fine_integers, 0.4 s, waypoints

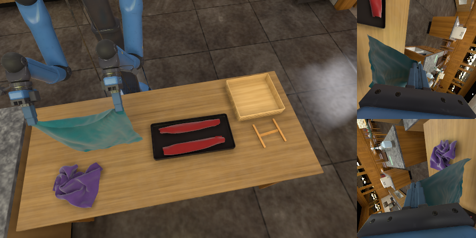R 589 -235 417, 79 0 -62, -62 0 -79, 2. L 588 99 417, 79 0 -62, 62 0 79, 2. Base. Camera 1021 279 1121, -44 6 -90, 17 99 -2
58881,-23497,41727,-16844,16804,-8177,200,58786,9921,41656,16805,16784,8204,209,0,0,0

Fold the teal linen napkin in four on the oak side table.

60286,-24206,39611,-16985,16964,-7973,245,60232,10050,38861,17062,16997,8018,298,0,-4,-1
